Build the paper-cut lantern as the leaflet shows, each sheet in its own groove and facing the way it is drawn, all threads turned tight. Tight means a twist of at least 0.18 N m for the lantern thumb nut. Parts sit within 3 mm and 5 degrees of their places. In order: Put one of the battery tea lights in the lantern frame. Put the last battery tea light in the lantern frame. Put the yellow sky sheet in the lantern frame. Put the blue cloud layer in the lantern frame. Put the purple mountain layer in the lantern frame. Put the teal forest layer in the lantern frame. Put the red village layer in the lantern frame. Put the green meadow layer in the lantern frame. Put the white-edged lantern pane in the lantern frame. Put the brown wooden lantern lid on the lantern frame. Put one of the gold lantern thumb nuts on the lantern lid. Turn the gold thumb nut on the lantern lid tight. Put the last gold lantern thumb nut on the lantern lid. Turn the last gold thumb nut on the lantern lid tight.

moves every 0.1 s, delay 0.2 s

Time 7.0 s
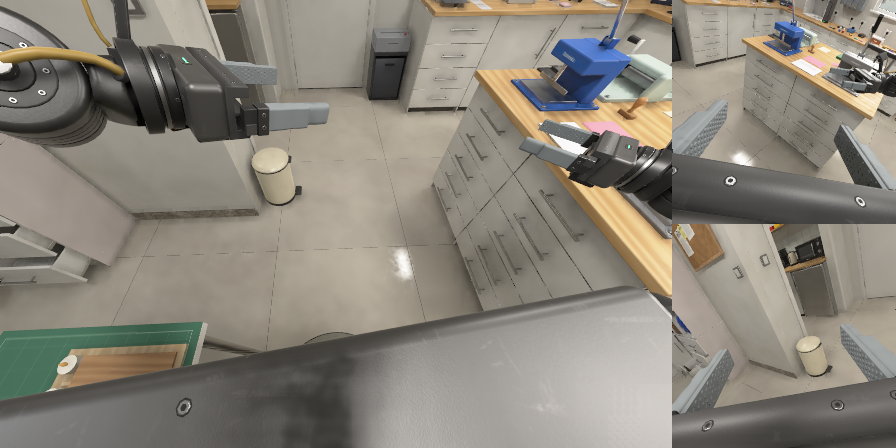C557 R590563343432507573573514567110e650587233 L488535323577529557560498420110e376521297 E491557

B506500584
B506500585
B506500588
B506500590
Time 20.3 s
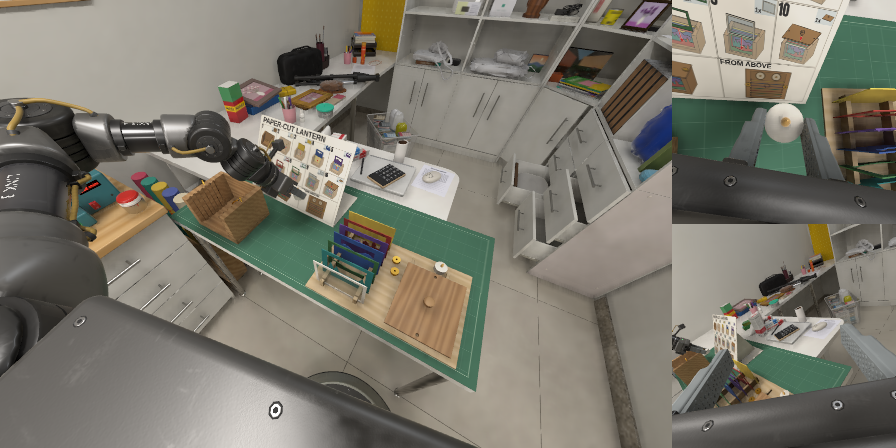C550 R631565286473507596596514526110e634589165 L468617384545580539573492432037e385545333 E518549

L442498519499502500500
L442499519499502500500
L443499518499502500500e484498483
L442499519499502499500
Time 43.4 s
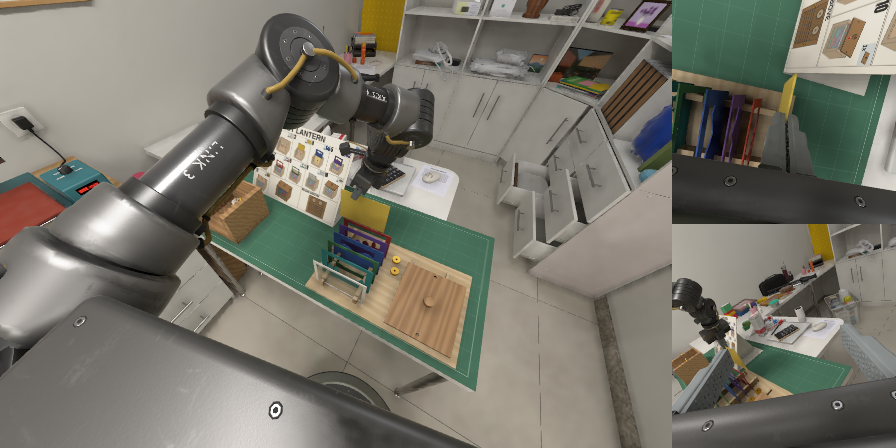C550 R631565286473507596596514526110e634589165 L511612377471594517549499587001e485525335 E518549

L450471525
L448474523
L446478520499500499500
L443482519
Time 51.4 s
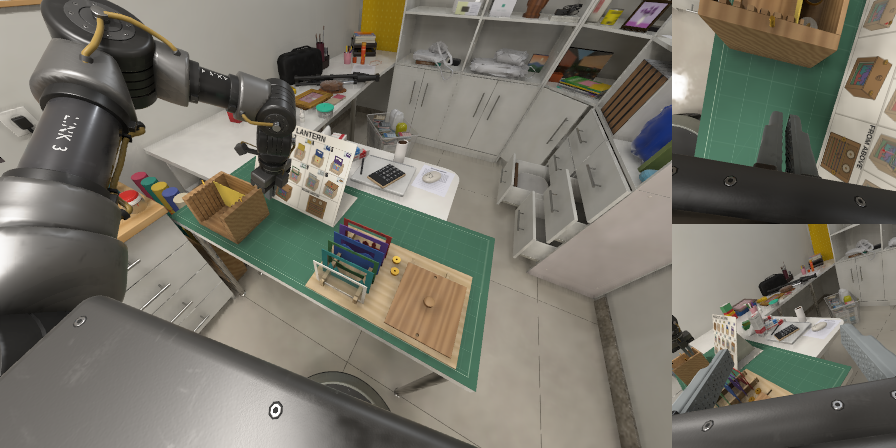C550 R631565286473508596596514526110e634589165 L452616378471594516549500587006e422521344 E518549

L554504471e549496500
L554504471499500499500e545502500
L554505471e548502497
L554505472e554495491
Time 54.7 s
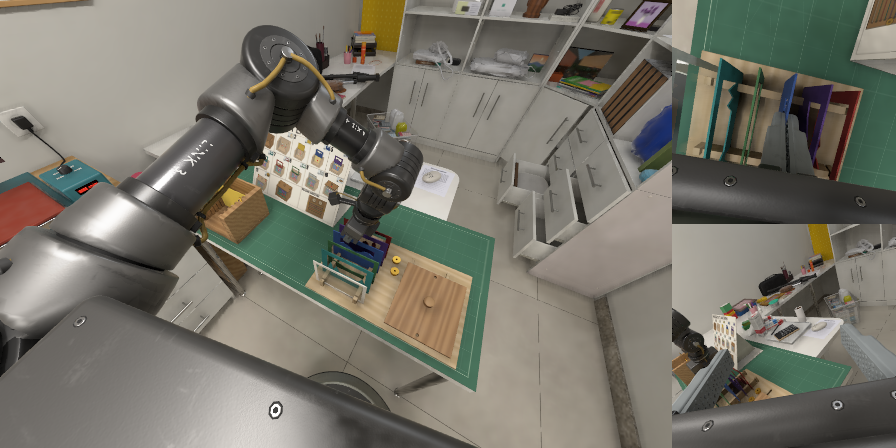C550 R631565286473508596596515526110e634589165 L508629349472595515549500587001e478526339 E518549

L457463524499500499500e453469502
L454469525
L453470526
L452472526
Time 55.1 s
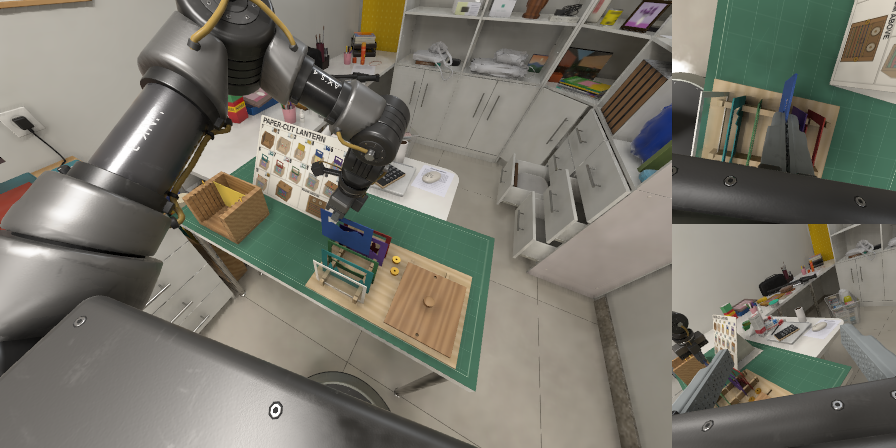C550 R631565286473507596596514526110e634589165 L499613354473595516549500587001e464513339 E518549

L451474526
L450478526499500499500e453487495
L448481526e454489494
L446484526e455492494
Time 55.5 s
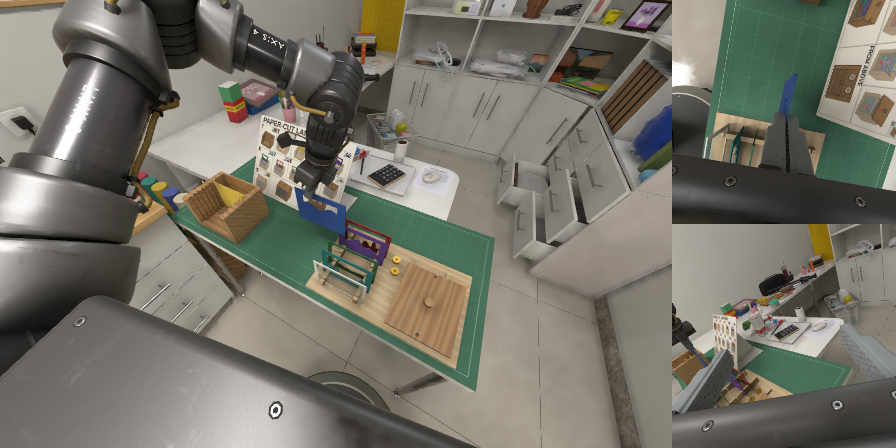C550 R631565286473507596596514526110e634589165 L482602363474595515549500587001e446506339 E518549

L446488525e458496494
L446491525500500499500e459500494
L445493525e461502493
L444494525e463503493
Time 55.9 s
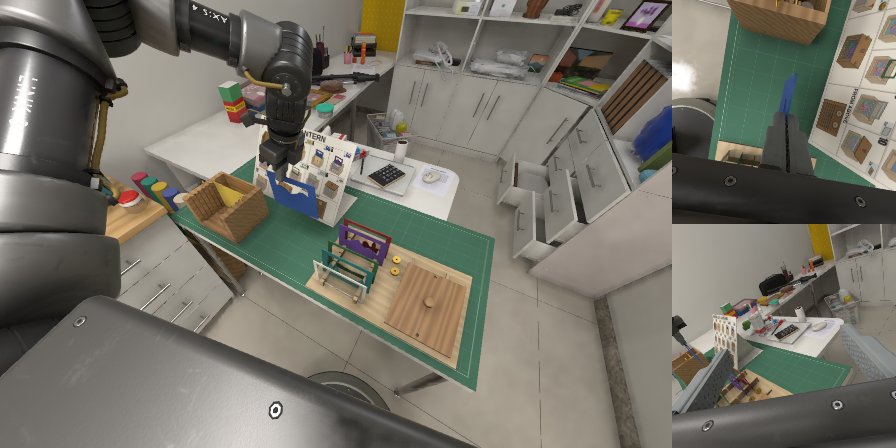C550 R631565286473507596596514526110e634589165 L462595373475596514549500587001e429503337 E518549

L444495524e468504493
L445495524500500500500e471505494
L445494524e474505494
L445494524500499499500e477506495
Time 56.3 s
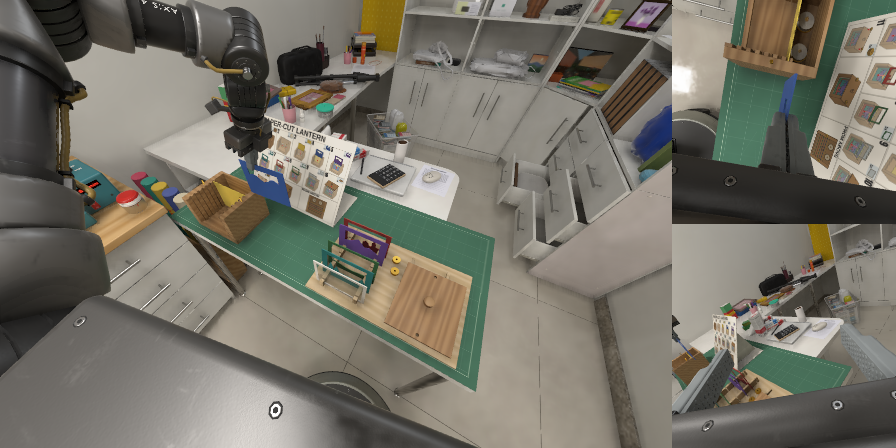C550 R631565286473507596596514526110e634589165 L439592383476596513549500587001e415503334 E518549

L445494525
L445497525500500499500
L446500525
L451509523
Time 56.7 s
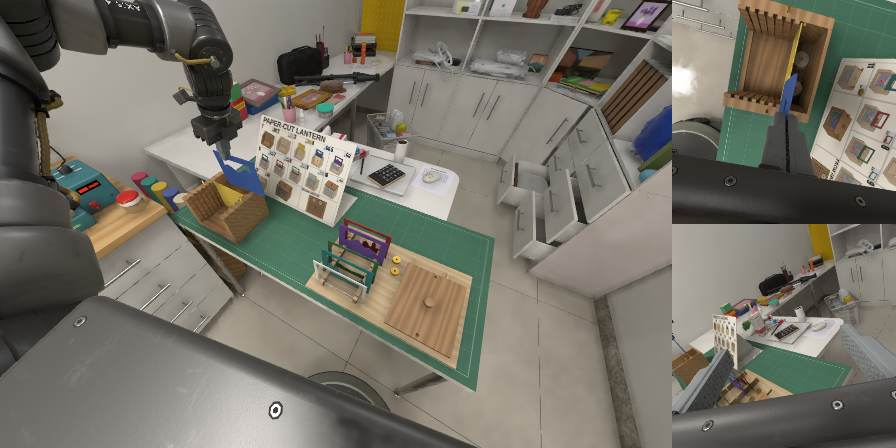C550 R631565286473507596596514526110e634589165 L421590391477596513549500587001e406506332 E518549

L460518519
L473521514e493524509
hold
L497505502
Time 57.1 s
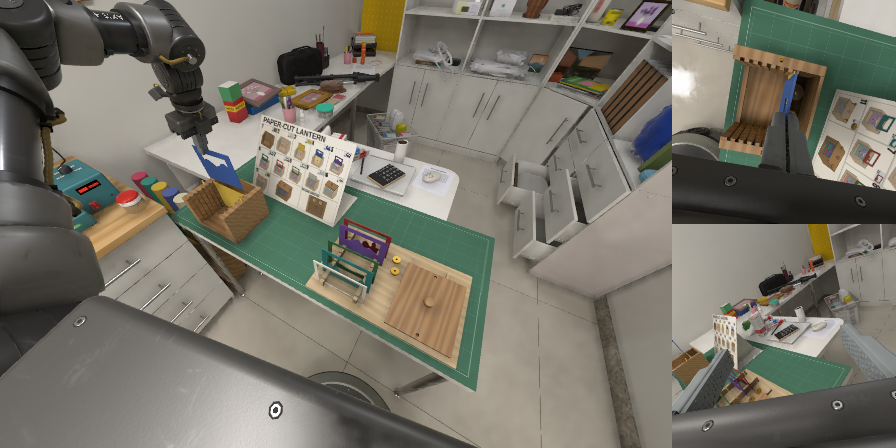C550 R631565286473507596596514526110e634589165 L399593401478597512549500587001e402512334 E518549

hold
hold
hold
hold
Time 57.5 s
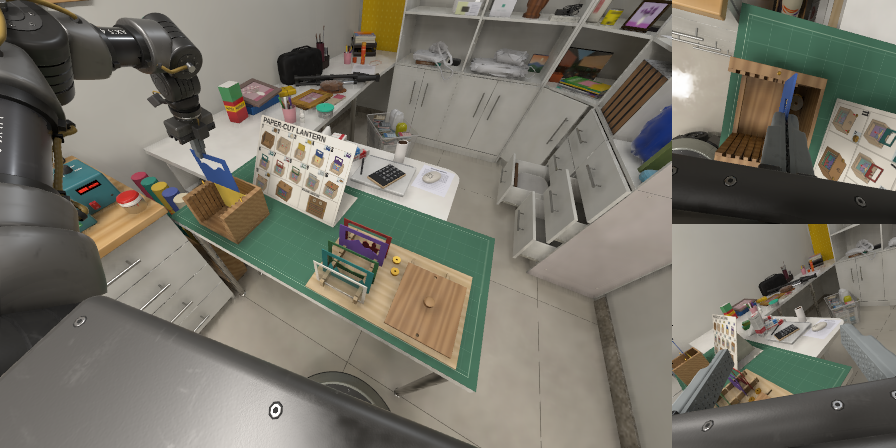C550 R631565286473508596596514526110e634589165 L396597403477597512549500587001e400517335 E518549

L500500501
hold
hold
hold
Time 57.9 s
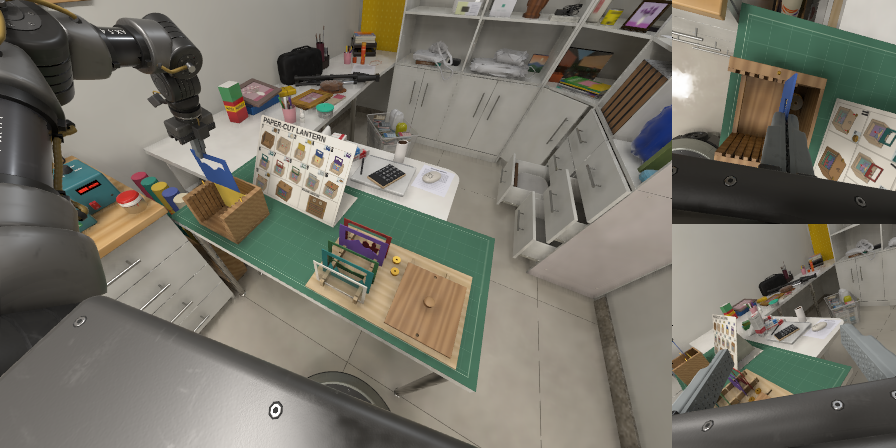C550 R631565286473508596596514526110e634589165 L396597403477597513549500587001e400517335 E518549

hold
L500506500
L500510499
L500512498500499500500e495512503
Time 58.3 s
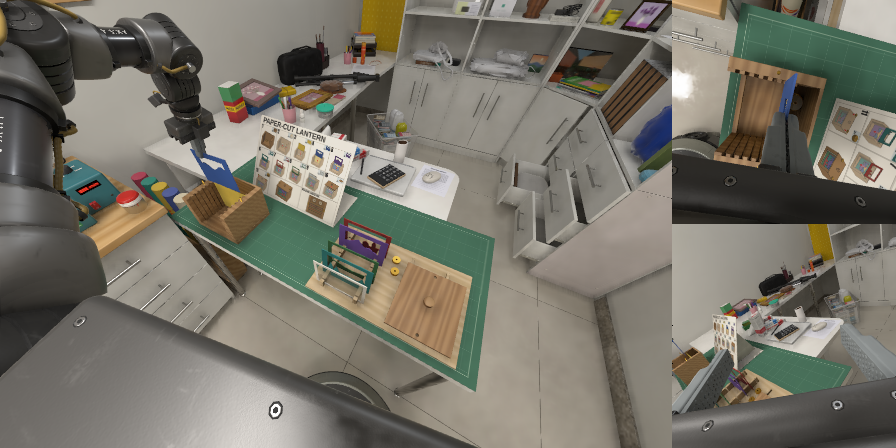C550 R631565286473507596596514526110e634589165 L396596403477597513549500587001e400517335 E518549

L499510499
L497509500
L496507502
L499506501501500502500
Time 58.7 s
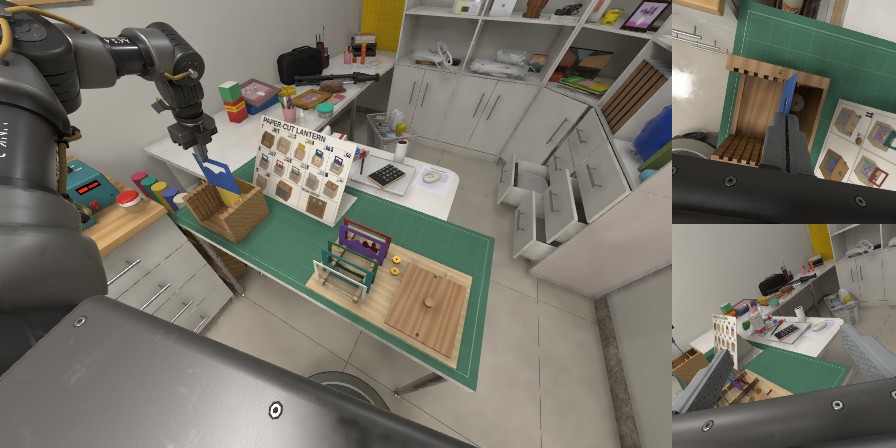C550 R631565286473508596596514526110e634589165 L396600402477597512548500588001e399520336 E518549

L502507499502500504500
L504512498502500505500
L503519498502500503500
L503532499e494521504
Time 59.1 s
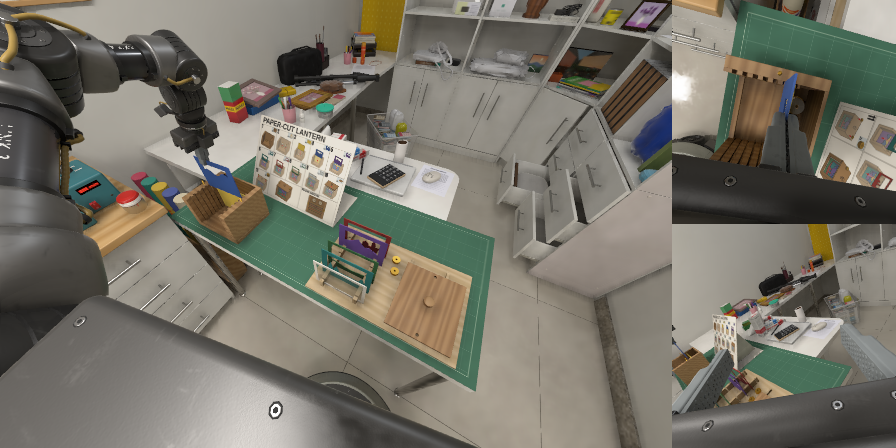C550 R631565286473507596596514526110e634589165 L396603403474596514548500588001e398521336 E518549

L501542499501500501500e494529506
L501549499e496535508
L501549500e497535507
L501539500e498528505
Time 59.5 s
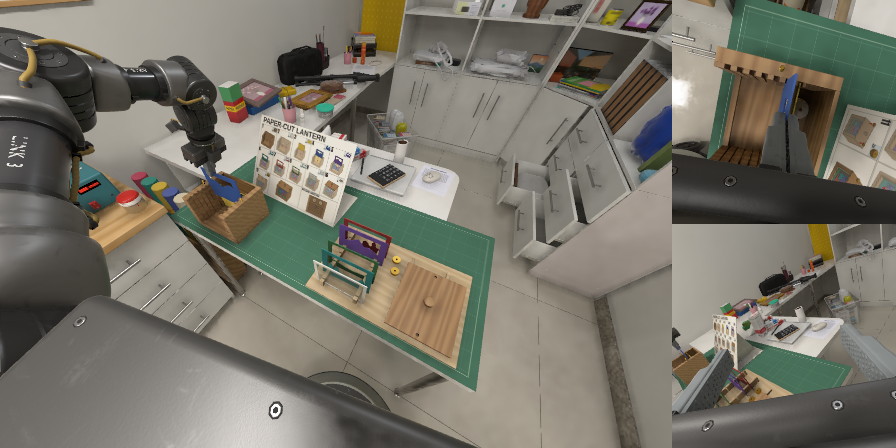C550 R631565286473507596596514526110e634589165 L397615402472595515548500588001e397527338 E518549

L500528500e500517503
L500517500e500512502
L500510500
L500505500
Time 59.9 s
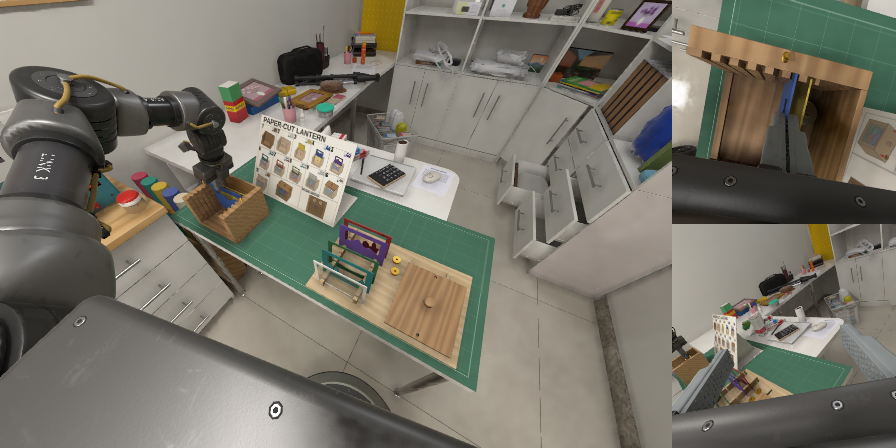C550 R631565286473508596596514526110e634589165 L397628402472595515548500588001e397538340 E518549

hold
hold
L500501500500500500510
L500501500500500500507
hold
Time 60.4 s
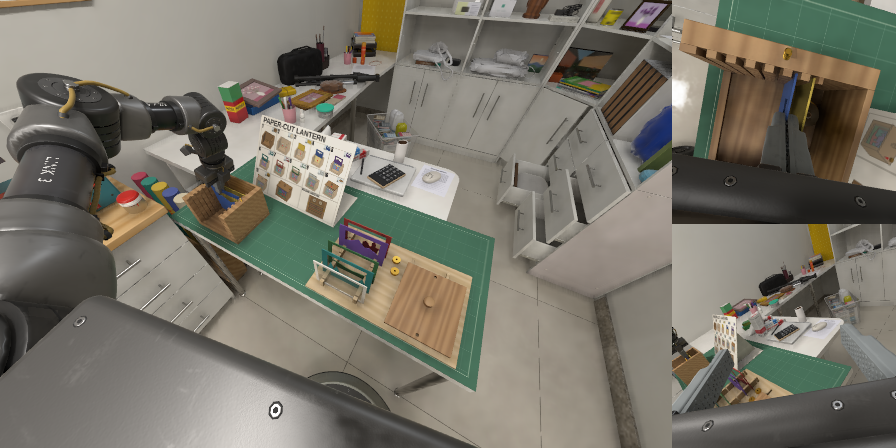C550 R631565286473507596596514526110e634589165 L397631402472595515548500588001e397540340 E518549

hold
hold
hold
hold
hold
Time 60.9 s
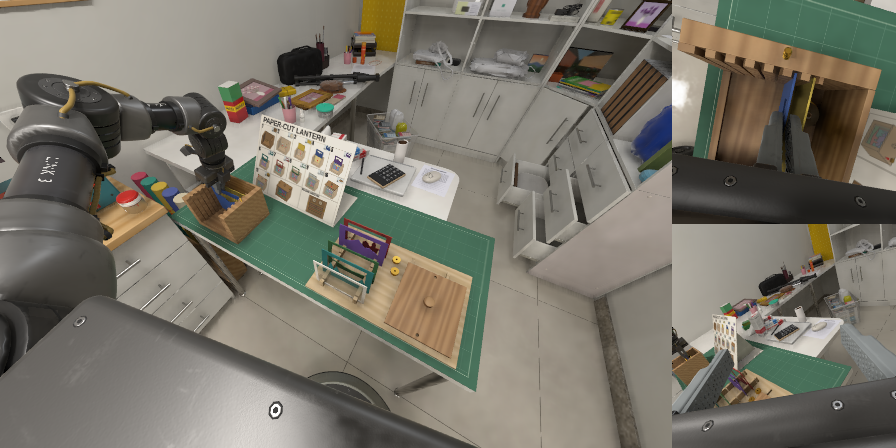C550 R631565286473507596596514526110e634589165 L397631402472595515548500588006e397540340 E518549

hold
hold
L500499500
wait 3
L500482499
L502465498
L517459493
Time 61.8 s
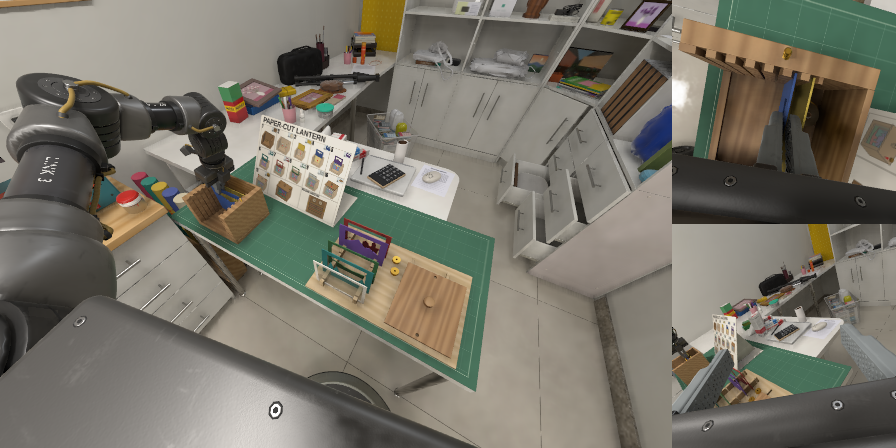C550 R631565286473507596596514526110e634589165 L397631402472595515548500588006e397540340 E518549

L534469486
L548481481
L554488479e519483505
L556493478e525482507
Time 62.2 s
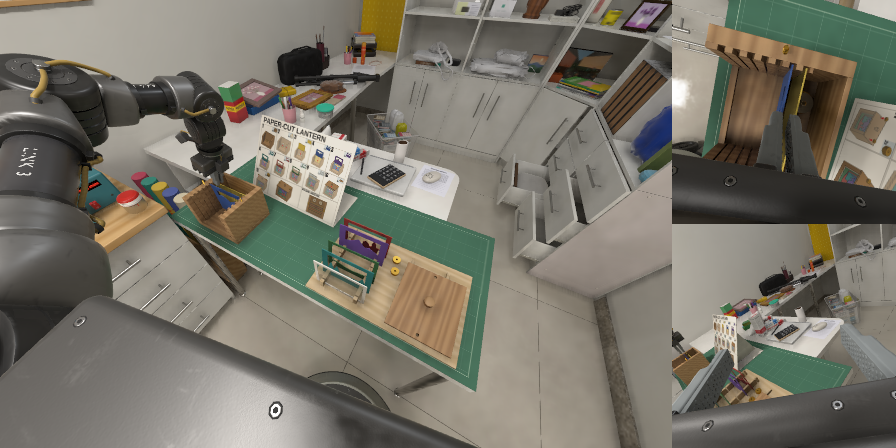C550 R631565286473507596596514526110e634589165 L401620400472595516548500588006e396533339 E518549

L557496477e531480508
L558499476e535483509
L557501476e538488510
L558503477e541489509
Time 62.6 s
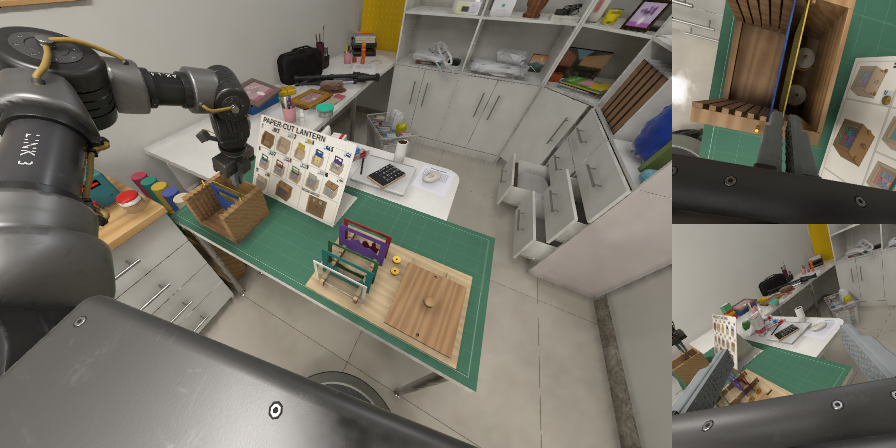C550 R631565286473508596596514526110e634589165 L420615393472595516548500588006e404527340 E518549

L557504477e544489508
L556505477e545492507
L557504476
L558504477e549496504
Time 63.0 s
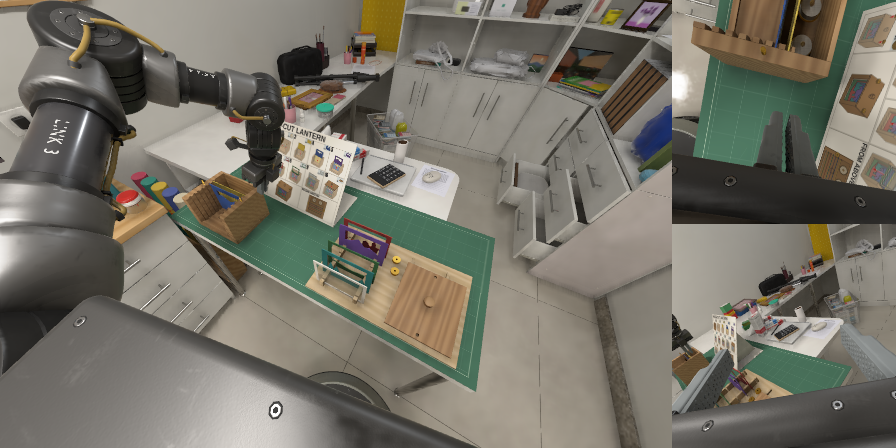C550 R631565286473508596596514526110e634589165 L442616384472595516548500588006e419522344 E518549

L557504477e554494501
L557504478e554495499
L557504477500500500500
L557505477
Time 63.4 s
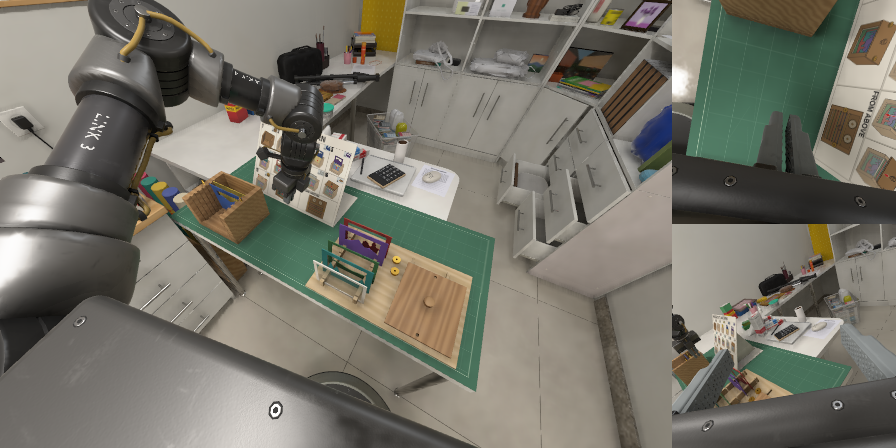C550 R631565286473508596596514526110e634589165 L466617374472595515548500588006e437520345 E518549

L557505477e553506493
L557506477e557500487
L557507477e557501484
L556510477e556507483
